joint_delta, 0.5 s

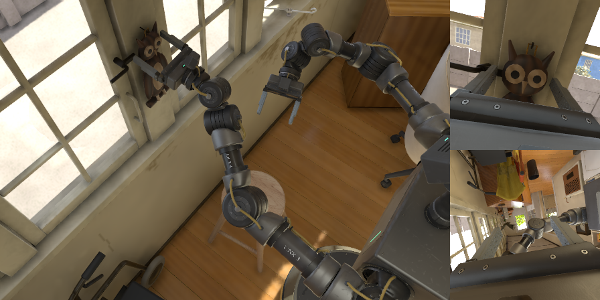R joints 87 35 -65 79 -68 50 48, 562 -108 1087, -24 90 -37, -96 -26 0, 93. L joints 88 -2 -52 50 20 -43 -143, 868 74 1345, 97 5 23, 5 -100 0, 101. Torso joints 657. Camera 252 579 2117, 30 -41 -86, -80 -60 0

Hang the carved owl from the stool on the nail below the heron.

R500500500501500500500500 L472550467679556379459500
